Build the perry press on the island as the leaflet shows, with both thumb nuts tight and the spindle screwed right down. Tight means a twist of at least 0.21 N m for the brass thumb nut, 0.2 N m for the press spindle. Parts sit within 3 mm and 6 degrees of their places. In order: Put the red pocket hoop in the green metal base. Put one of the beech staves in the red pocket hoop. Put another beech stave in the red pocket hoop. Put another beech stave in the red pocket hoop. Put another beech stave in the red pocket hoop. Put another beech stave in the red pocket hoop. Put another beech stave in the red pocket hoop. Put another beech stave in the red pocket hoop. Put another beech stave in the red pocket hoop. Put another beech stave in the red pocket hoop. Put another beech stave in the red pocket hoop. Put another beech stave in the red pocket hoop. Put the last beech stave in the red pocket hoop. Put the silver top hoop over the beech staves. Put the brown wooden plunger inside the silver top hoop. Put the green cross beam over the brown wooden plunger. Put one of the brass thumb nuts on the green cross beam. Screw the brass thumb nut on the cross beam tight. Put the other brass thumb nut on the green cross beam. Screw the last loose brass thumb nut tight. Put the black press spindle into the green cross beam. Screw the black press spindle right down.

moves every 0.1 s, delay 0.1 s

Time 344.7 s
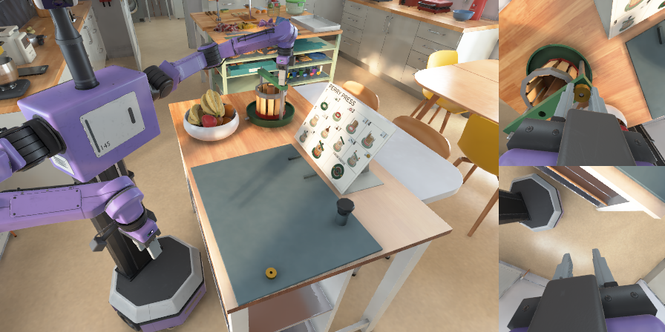C540 R428661357504600507586500448038e348589327 L534633564500600499454499411029e453599560

L499500500500570500500
L499500500500570500500
L499500500500570500500
L499500500500570500500
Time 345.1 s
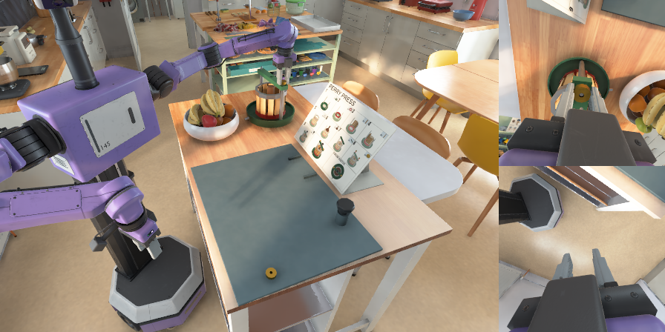C540 R428661357504600507586500448038e348589327 L534634564499600500404499472029e453598560

L499500500500570500500
L499500500500570500500
L499500500500570500500
L499500500500570500500
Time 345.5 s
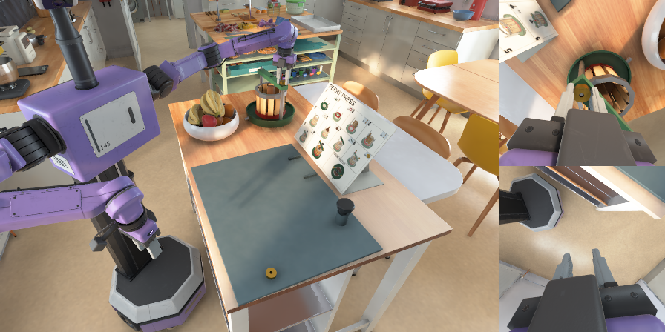C540 R428661357504600507586500448038e348589327 L534634564499600500414499551029e453599560

L499500500500570500500
L499500500500570500500
L499500500500570500500
L499500500500565500500
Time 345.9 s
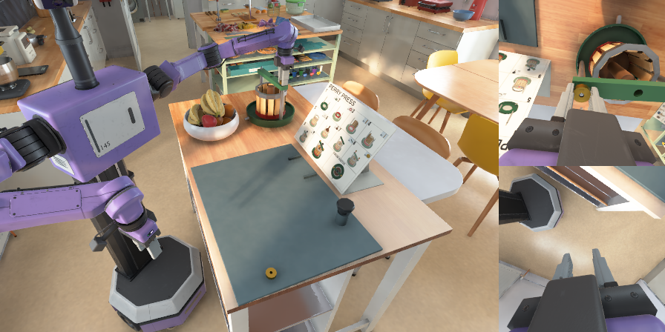C540 R428661357504600507586500448038e348589327 L534634564500600501478499597029e453599560

L499500500500557500500
L499500500500538500500
hold
hold
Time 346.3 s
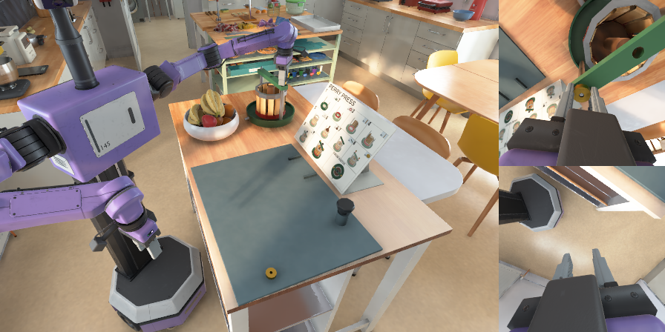C540 R428661357504600507586500448038e348589327 L534634564500600501544499590029e453599560

hold
hold
L499500500500483500514
L499500500500465500512
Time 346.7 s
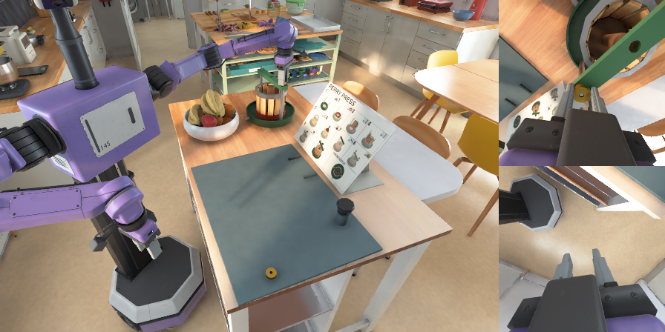C540 R428661357504600507586500448038e348589327 L534634564500600501549499587029e453599560

L499500500500447500500
L500499500500437500500
L500500500500432500500
L500500500500430500500
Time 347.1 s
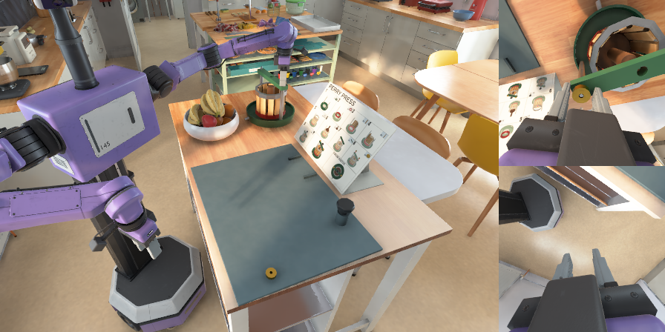C540 R428661357504600507586500448038e348589327 L534634564500600501501499600041e453599560

L500500500500430500500
L500500500500430500500
L500499500500430500500
L500500500500430500500
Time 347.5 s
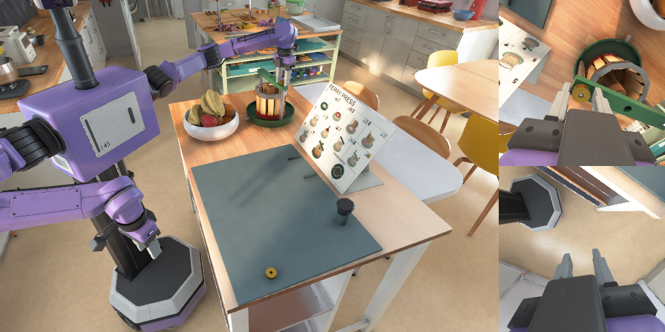C540 R428661357504600507586500448038e348589327 L534634564500600500428500569041e453599560

L500500500500430500500
L500500500500430500500
L500499500500430500500
L499500500500430500500
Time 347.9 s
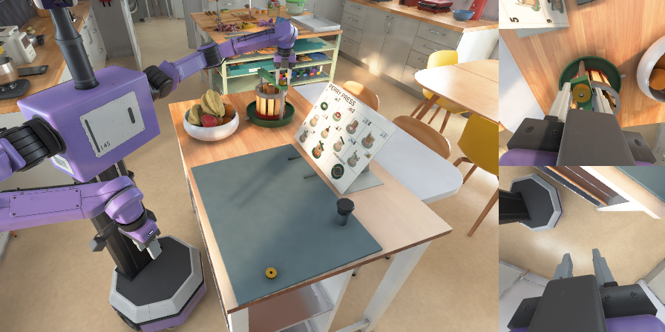C540 R428661357504600507586500448038e348589327 L534634564500600500400500495041e453598560

L499500500500430500500
L499500500500430500500
L500500500500430500500
L500500499500430500500
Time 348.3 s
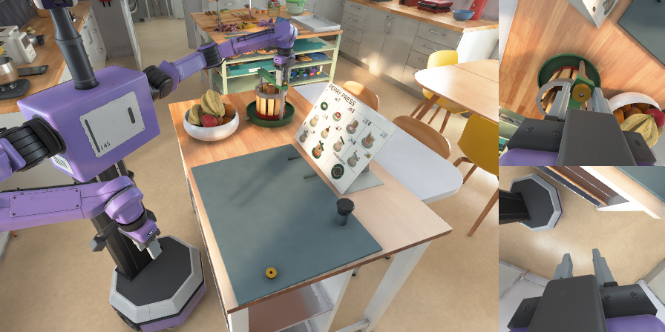C540 R428661357504600507586500448038e348589327 L534634564500600500435500424041e453598560

L500500499500430500500
L500499499500430500500e501502500
L500500500500430500500
L500500501499430500500
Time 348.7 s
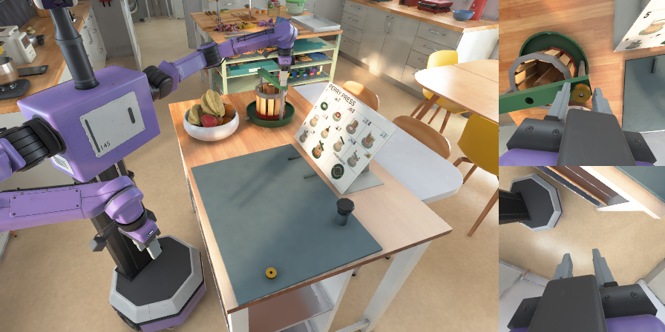C540 R428661357504600507586500448038e348589327 L534634563500600500511500401041e453598560

L500500500499430500500
L500500500500430500500
L500500500500430500500
L500499500500431500500
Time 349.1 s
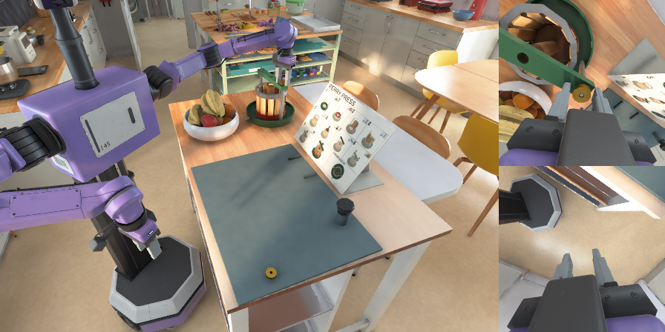C540 R428661357504600507586500448038e348589327 L534634564500600500580499440041e453599560

L499499500500436500500
L499500500500444500500
L500500500500463500500
L500500500500481500500
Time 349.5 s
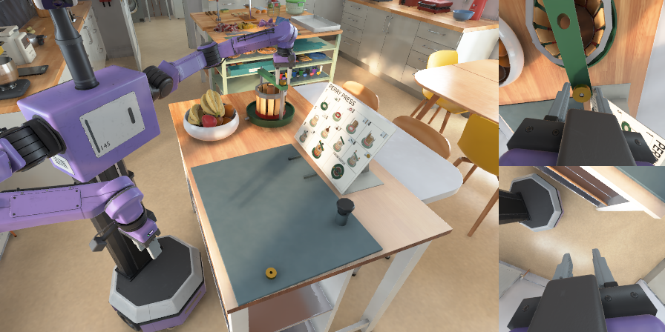C540 R428661357504600507586500448038e348589327 L534634564500600500599500511041e453598560

hold
hold
hold
L500500500500500500460
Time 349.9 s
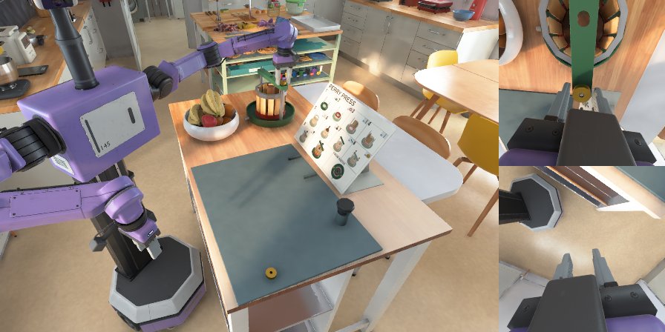C540 R428661357504600507586500448038e348589327 L534634564500600500596500527041e453598560

hold
hold
hold
L500500500500503500500
L500500500500517500500
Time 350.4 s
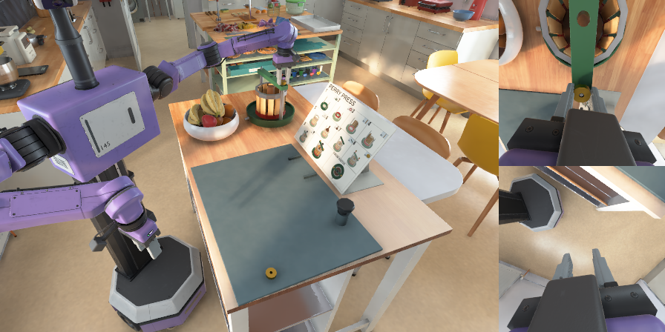C540 R428661357504600507586500448038e348589327 L534634564500600500596500527029e453598560

L500500500500534500500
L500500500500551500500
L500500500500562500500
L499500500500567500500
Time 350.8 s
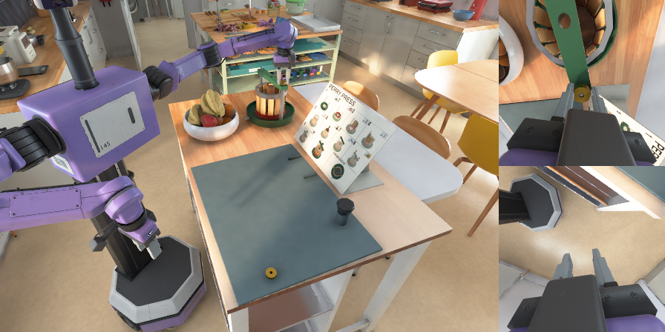C540 R428661357504600507586500448038e348589327 L534634564500600500600500496029e453598560

L499500500500570500500
L499500500500570500500
L499500500500570500500
L499500500500570500500
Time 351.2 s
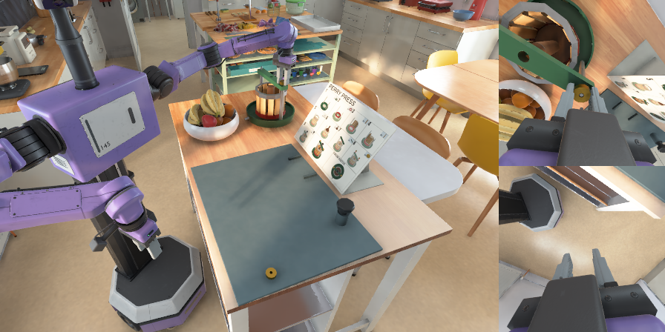C540 R428661357504600507586500448038e348589327 L535634564500600500568500426029e453598560

L499500500500570500500
L499500500500570500500
L499500500500570500500
L499500500500570500500
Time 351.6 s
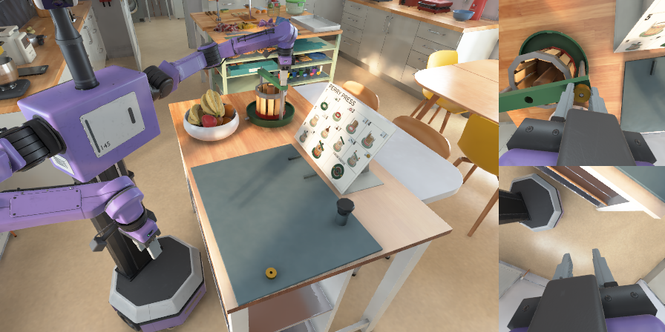C540 R428661357504600507586500448038e348589327 L535634564500600500493500400029e453598560

L499500500500570500500
L499500500500570501500
L499500500500570501500
L499500500500570501500
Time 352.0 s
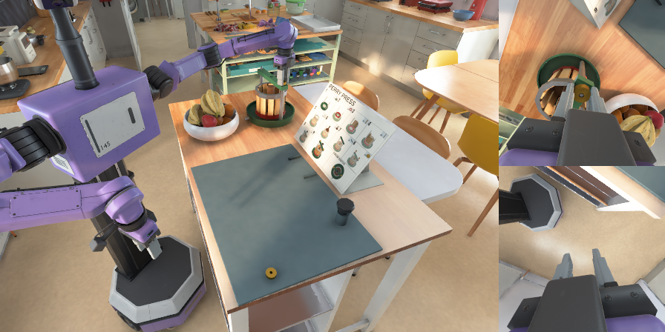C540 R428661357504600507586500448038e348589327 L535634564500600500423500437029e453599560

L499500500500570501500
L499500500500570501500
L499500500500570501500
L499500500500570501500
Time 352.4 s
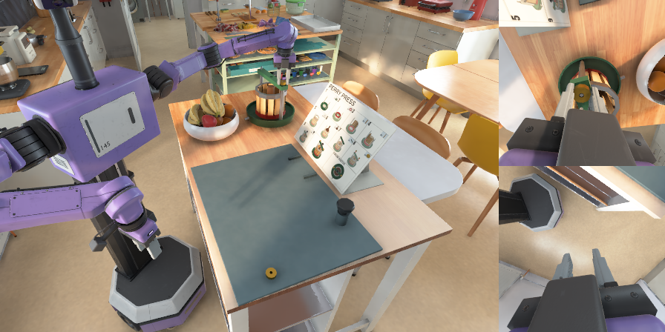C540 R428661357504600507586500448038e348589327 L534634564500600500401500513029e453599560

L499500500500570500500
L499500500500570500500
L499500500500570500500
L499500500500570500500
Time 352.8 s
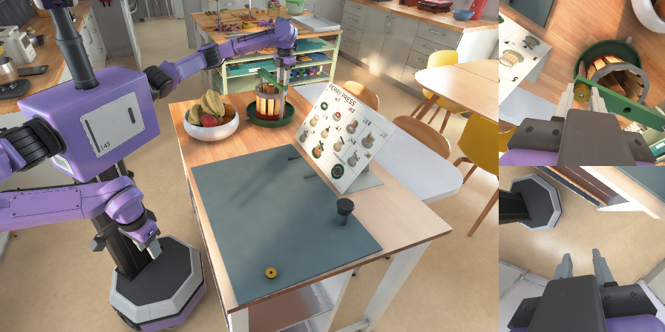C540 R428661357504600507586500448038e348589327 L534634564500600500441500581029e453599560

L500500500500570500500
L500500500500565500500
L500500500500556500500
L500500500500538500500
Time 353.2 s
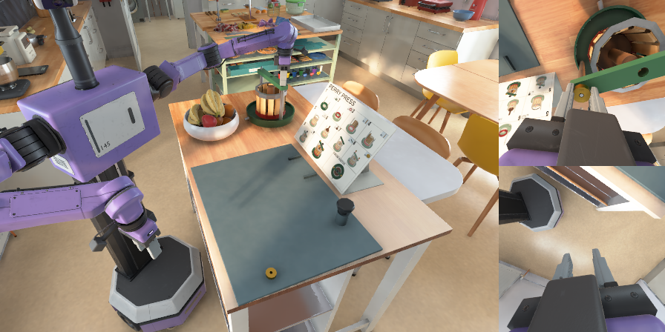C540 R428661357504600507586500448038e348589327 L534634564500600500517500599029e453599560

hold
hold
hold
hold
